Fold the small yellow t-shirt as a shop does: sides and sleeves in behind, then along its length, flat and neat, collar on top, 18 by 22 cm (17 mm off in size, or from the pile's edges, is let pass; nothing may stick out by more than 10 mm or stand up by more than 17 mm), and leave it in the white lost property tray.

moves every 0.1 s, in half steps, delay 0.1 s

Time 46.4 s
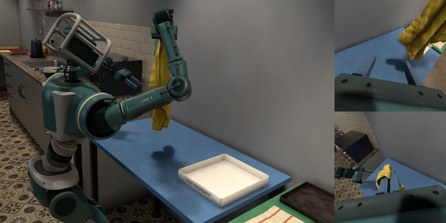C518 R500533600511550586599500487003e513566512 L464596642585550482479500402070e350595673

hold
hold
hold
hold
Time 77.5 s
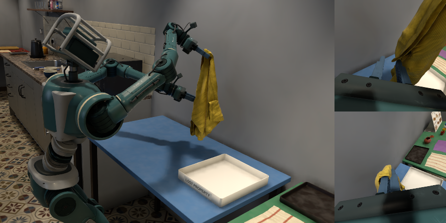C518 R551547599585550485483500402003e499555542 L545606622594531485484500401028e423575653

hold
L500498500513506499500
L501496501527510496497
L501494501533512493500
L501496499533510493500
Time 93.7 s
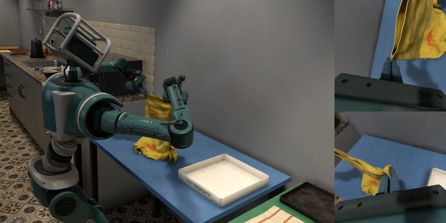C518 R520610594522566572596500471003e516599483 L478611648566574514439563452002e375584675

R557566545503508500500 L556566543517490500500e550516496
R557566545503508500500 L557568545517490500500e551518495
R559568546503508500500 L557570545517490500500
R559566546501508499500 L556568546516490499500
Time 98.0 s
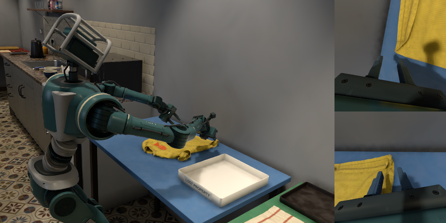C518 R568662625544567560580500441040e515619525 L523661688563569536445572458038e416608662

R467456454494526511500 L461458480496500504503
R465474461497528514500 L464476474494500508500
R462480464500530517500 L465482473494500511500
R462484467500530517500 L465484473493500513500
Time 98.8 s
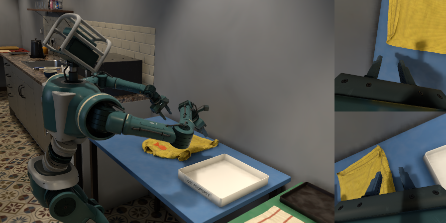C518 R554650609550578538549511413043e518614514 L507650678553579530437560452042e404597669

R462488470501530518500 L464488471493500513500
R462490470501530518500 L464488468491500514500
R462490470500530517500 L464488468491498514500
R464490471500530517500 L465490470493498513500
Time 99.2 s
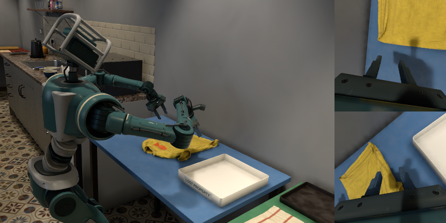C518 R546647603548583528527517405043e518614513 L499647671545586526431551448044e401594671

R462490473500530517500 L464492468493500513500
R462492473500530517500 L464492468491500514500
R461492474501530518503 L464490468491498514500
R461492474501530518500 L465492467491498514500
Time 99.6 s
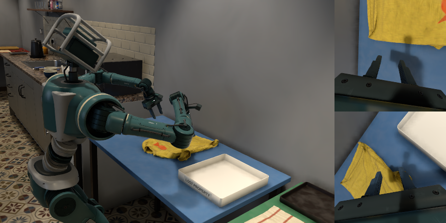C518 R538645597542589518503519402044e518613513 L492645665536591521427542445044e399592671

R462492475500530517500 L464492466493500513503
R462494478498530518500 L464494466493500513500
R462494478498530518500e501490501 L465494464491498511500
R462496478500530517500e504478496 L465494464491498514500
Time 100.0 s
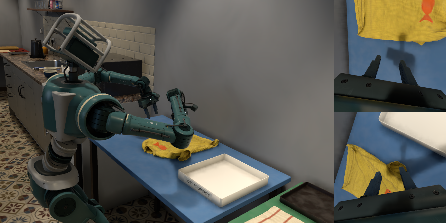C518 R530644592534594510479518404046e518614514 L484644658528595517424532443047e397590672

R463496480500530517500e504478496 L465494464491500514500
R463496483501530518500e504478496 L465496461491500514500
R462496484501530518503e504476493 L465496461493498513500
R463496485500530517500e504474493 L467496460493498513500
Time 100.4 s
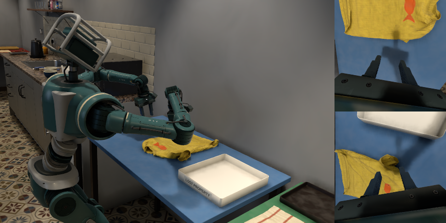C518 R522643588524597505457515411047e519609514 L477643650518598511422521441047e396589672

R463498485500530517500e503478494 L467496457491500514503
R463498488500530517500e503478494 L467498457491500514500
R463498491501530518500e503478492 L467498457493500513500
R463498491501530518500e501480496 L468498456493500513500
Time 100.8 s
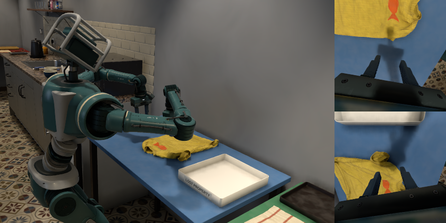C518 R514642585513599501437509423049e520605512 L470642641509599506421511440050e397588672

R465498492500530517500e502482493 L469498454493500513500
R472500494500524514500e502484493 L475498463493498510500
R480500497500518511500e501494496 L481500471494498508500e506494497
R489500500501510507500 L489500486
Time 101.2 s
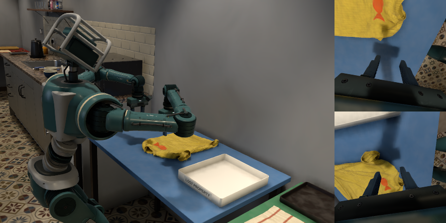C518 R508642584502600500423501436049e520601511 L464642633501600501421502439050e398587671

hold
R499502501500500500500
R500500500
hold
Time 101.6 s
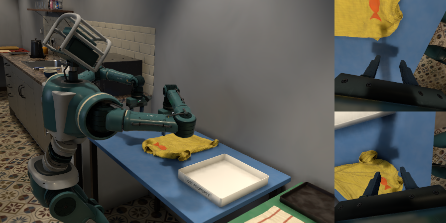C518 R507642584500600500421500439049e520601511 L463642632500600500421500439050e398586671

hold
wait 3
R507512499 L506512503500498500500
R517524500 L511526506500494500500
R527540502 L518542510499490501500
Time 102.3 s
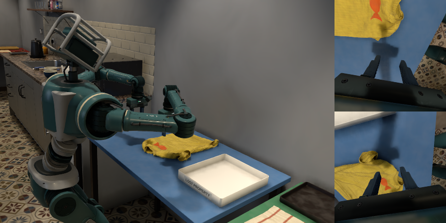C518 R508643583500600500421500438049e520601511 L463643632500600500422500438050e398587671

R531550503 L521550516500486500497
R534554503 L524554516500486500500
R535554502 L522552514500486500500
R535552502 L522554514500486500500
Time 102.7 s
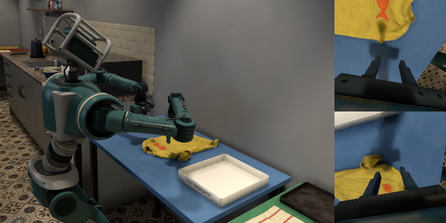C518 R514653584500600500421500438049e520605510 L468653635499600499428499431047e401591670

R535554502 L522554517501486499500
R534552503 L524554516501486499500
R534552503 L521552516500486500500
R525542503 L518542513500488500500
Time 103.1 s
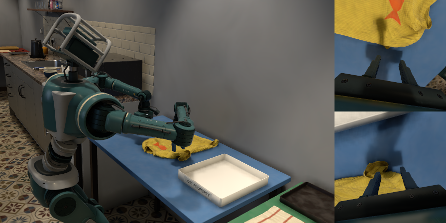C518 R522665584500600500421500438049e519610509 L473665638500600500435499424047e405597669

R518528502 L514528509501492499500
R508514500 L507514504
R503504500
L500500500500500500500
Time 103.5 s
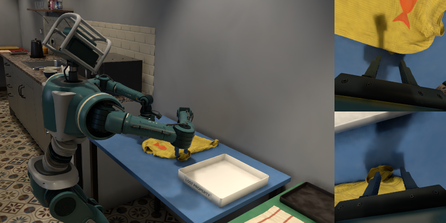C518 R525670585500600500421500438049e518613510 L475670640500600500439500421047e407601668

hold
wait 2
R499516501 L500518497500500500493
R497530503 L502536493
R499534501 L503542492
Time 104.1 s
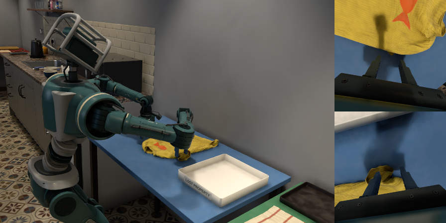C518 R525672585500600500421500438049e518613510 L475672640500600500439500421041e407601668

R500526500 L506530494
R500518500 L507518496
R500512503 L509510494
R501506501 L506504494
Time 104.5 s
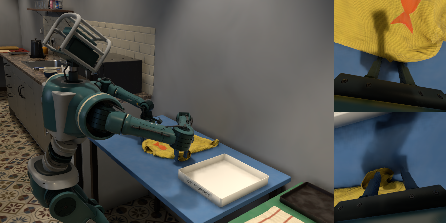C518 R525677585500600500421500438049e518615510 L477678638500600500439500420040e409605667

hold
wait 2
R499502499
R500504500 L500504500
R500506500 L500506500
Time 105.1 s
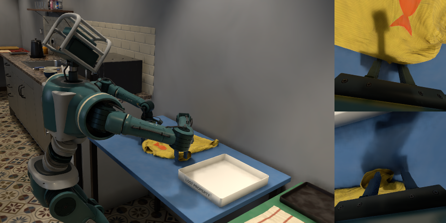C518 R525677585500600500421500438049e518616511 L477678638500600500439500421040e410605666

R500506500 L500508500
R500506500
hold
hold
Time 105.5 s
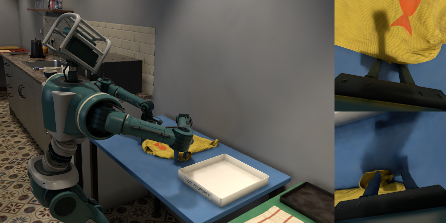C518 R525678585500600500421500438049e517616511 L477678638500600500439500420040e410605666

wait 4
R501502501
R501506501
R500508500
R500508500
R500506500
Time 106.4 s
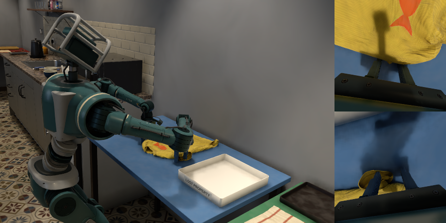C518 R525679585500600500421500438049e517617511 L477678638500600500439500420040e410605666

R500506500
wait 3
R500506500499500501492 L500508500499500501494
hold
L500506500
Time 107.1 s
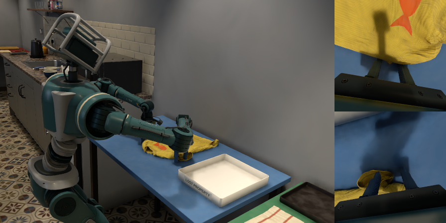C518 R525679585501600500421501438047e517617511 L477678638501600500439500420035e410605666

R500506500
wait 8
R499508499
hold
R499506499
hold
L499508499
hold
R500508500 L499506499
hold
hold
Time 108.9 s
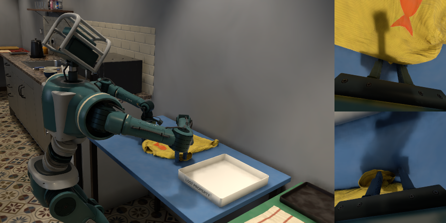C518 R525679585501600500421501438041e517617511 L477678638501600500440500420034e410605666

R499506499 L499506499499500501497
L499506499499500501496
hold
R499506499500500500492 L497508497500500503496
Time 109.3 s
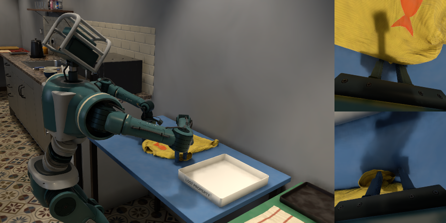C518 R525679585500600500421500438041e517617511 L477678638501600500440500420030e409605666

R500506500
R501506499499500501500 L499506499
R501506499
R501508499499500501490 L499506499499502501493
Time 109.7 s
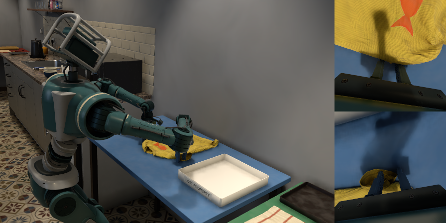C518 R525679585501600500421501438033e517617511 L477678638500600500440500420026e410605666

R500506500499500501490
L499508499499500501500
R499508499 L499506499
R500508500499500501493 L499506499499500501493
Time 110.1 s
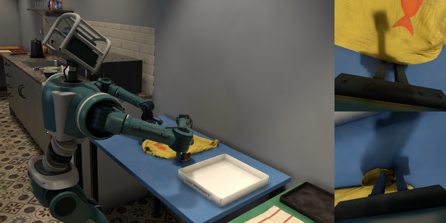C518 R525679586500600501421501438023e517617511 L478678638500600500440500420019e410605666

hold
R499506499
L497508497
R499506499499500501492 L497508497499500501495
L497506497
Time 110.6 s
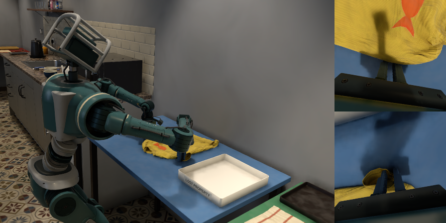C518 R525679586500600501421501439017e517617511 L478678638501600500440500420013e410605666

R500508500 L499506499
hold
R499506499500500500495 L499506499500500503495
hold
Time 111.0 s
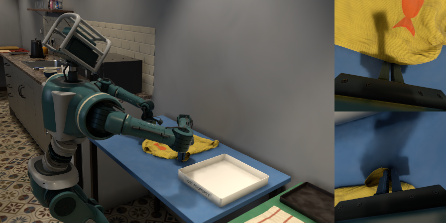C518 R525679586500600501421500439004e517617511 L478678639501600500440500420003e410605666

R500506500
hold
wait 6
R500504497 L496506501499502501500
R500502494497500500500 L493504507
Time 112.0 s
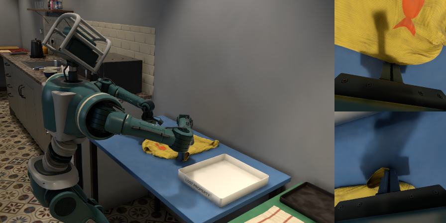C518 R525679586500600501421501439003e517617511 L478678639500600500440500420003e410605666

R499494490 L486498517
R497486486 L478490527501502501500
R496476482 L478482529500504500500
R495470480499498501500 L480476528500506500500
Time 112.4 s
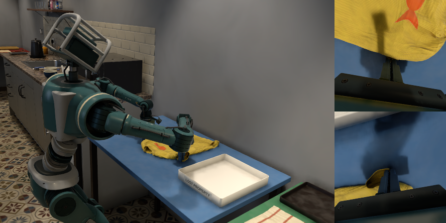C518 R525677584500600500421500439003e518616510 L475677642500600500438500421003e407605668

R490466479499496501500 L483472525
R486464477499494501500 L484468521
R482460476500494500500 L483464517499502501500
R479458473500492500500 L483460514499504501500
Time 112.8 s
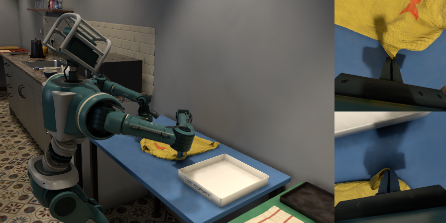C518 R523670579500600499423499436003e518614505 L471671647500600500436500423003e401602670

R476456470500492500500 L481458512
R474454470499492501500 L480454508501502501500
R472454469499492501500 L479454507501502501500
R471454470500492500500 L482454504500502500500
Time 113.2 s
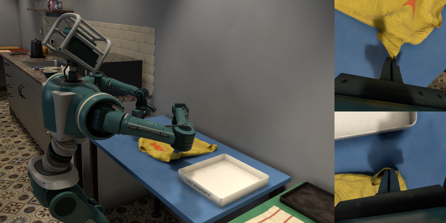C518 R518661573500600499427499432003e518610499 L467662649499600500435499424003e397597672

R468456470500492500500 L482456501500502500500
R468456470500494500500 L482456498500502500500
R469460471499494501500 L482456496500502500500
R469462471499494501500 L485458493500502500500
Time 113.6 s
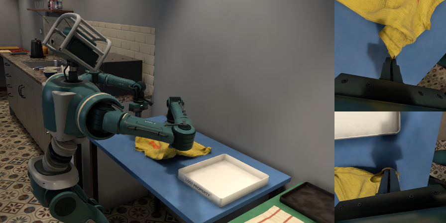C518 R511651567500600500430500429003e518606493 L463652650500600500434500425003e392593673

R472466477499494501500 L487464493
R476472481500496500500e499482484 L489470494499502501500
R483482488500496500500 L493478496e494484500
R489490491 L496486496
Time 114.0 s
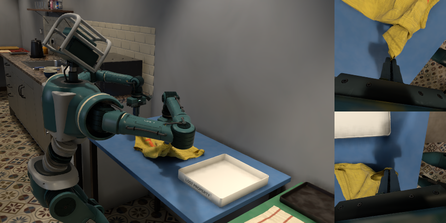C518 R506645562500600500433500426003e518603490 L460645648499600500433499426003e390590674

R496496496 L499494499
hold
hold
hold
hold
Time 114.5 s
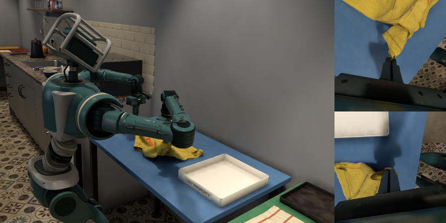C518 R505644562500600499433499426003e517602489 L460644648499600499433499426003e390589674

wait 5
R499496499 L499496499500500497500
R499492499501500501500 L496492499499502496500
R497486497504502501500 L493486496497502494500
R496482496508502503500 L489482494497504494500
R494474494510504504500 L487474493494504491500
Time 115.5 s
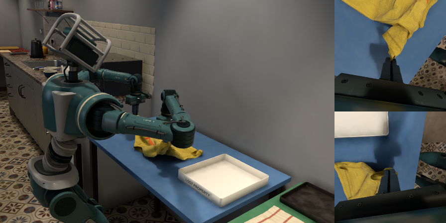C518 R505642561499600501433500426003e517601488 L459643648502600499432500427003e387588674

R494468494513504504500 L483468491494506489500
R494464494513504504500 L482464490493506487500
R493460493514504506500 L479462490492508486500
R490456490515504507500 L478456488490508484500
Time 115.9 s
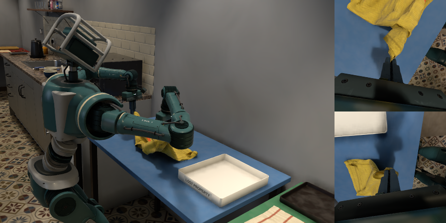C518 R504636560496600509431504428003e516600483 L456636646509599495429503429003e381587675

R489454491518506507500 L475452486492508483500
R489450489521506507500 L473448484490510481500
R489446489521506507500 L472446483489510480500
R487444487520506509500 L471444484490510479500
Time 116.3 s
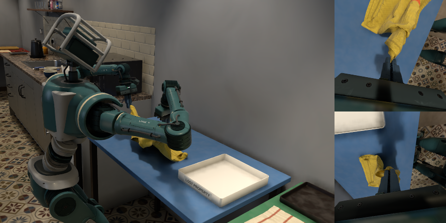C518 R502626558492597522428510432003e513598475 L451627643521597488426508434003e370587676

R486442489521506510500 L471444484490510479500
R486442489523506509500 L471442481488510479500
R485442487524504510500 L471440478488510479500
R483440486524500513500 L469438480485510479500
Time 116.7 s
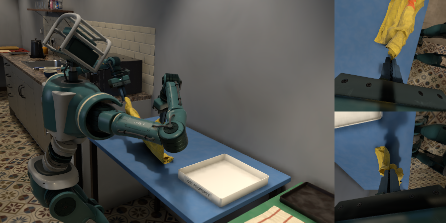C518 R499614556487592538424515437003e508596467 L444615639534591479423515438003e358588674

R482438484525496514500 L468438478480508480500
R483440486525494514500 L471440478479506479500
R483444486524494513500 L471442478480506480500
R483446486524494513500 L472444480480506480500
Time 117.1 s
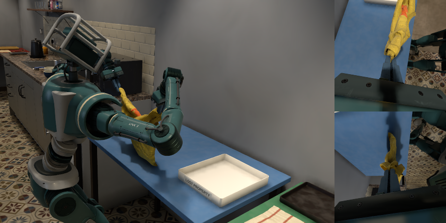C518 R495602553478582553423519439003e502595459 L438602635546582466422519440003e346589671

R482446484521494513500 L472446480482506481500
R482448484521494513500 L473448481482504481500
R483452486520496512500 L475452483483504483500
R486456489518496510500 L476456484485506484500
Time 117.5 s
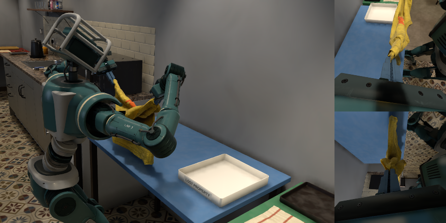C518 R492590549469570564424522439003e497594453 L432591631555570454423522441003e338591668

R486460489517496509500 L479460484487506487500
R487464490515496510500 L482464487487504490500
R489470489514496509500 L485468487487502490500
R492474491511496506500 L487474490490502490500
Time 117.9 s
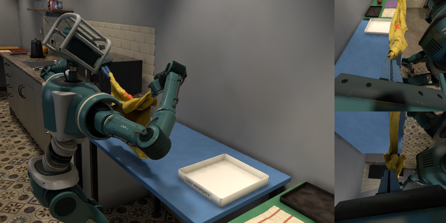C518 R489582547462559571424524440003e493594449 L427582627560559446423524441003e332592665

R493478493510498504500 L489478491493502490500
R496486496507500504500 L493484496494502494500
R497492497 L494490497497502497500
R499496499501498501500 L499496499499502499500
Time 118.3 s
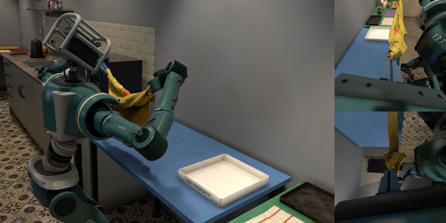C518 R487577545459553575424525440003e490594447 L425577626562552442424525441003e330593663

hold
L500500500
hold
hold
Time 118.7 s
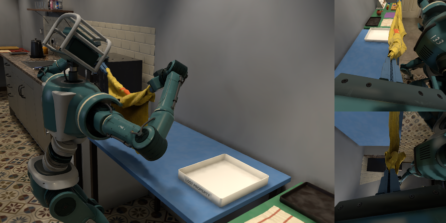C518 R487577545458552575424525440003e491594447 L424577625562551441423525441003e329593663

hold
hold
hold
hold
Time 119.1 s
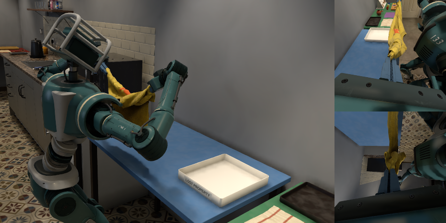C518 R487577545458552574424525440003e491594447 L424577625562551441423525441003e329593663

hold
hold
hold
hold
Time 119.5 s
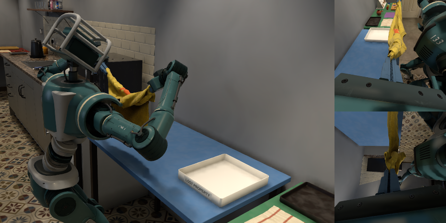C518 R487577545458552574424525440003e491594447 L424577625562551441423525441003e329593663

hold
hold
hold
hold
